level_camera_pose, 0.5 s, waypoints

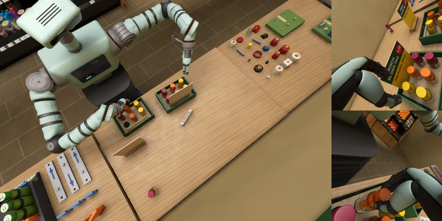R -291 818 304, 1 100 1, 41 -1 91, 23, tips 13 19 105, 18 54 105, 3 55 105. L 63 714 490, 0 100 0, 0 0 100, 45, tips 12 -10 104, 17 -68 106, 4 -68 105. Base. Camera 956, -6 95 32, 100 6 0
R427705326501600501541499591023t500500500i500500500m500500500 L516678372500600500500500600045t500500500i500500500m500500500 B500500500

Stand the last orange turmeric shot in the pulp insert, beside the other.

R427712326501600501541499591008t501518496i500489497m500494498
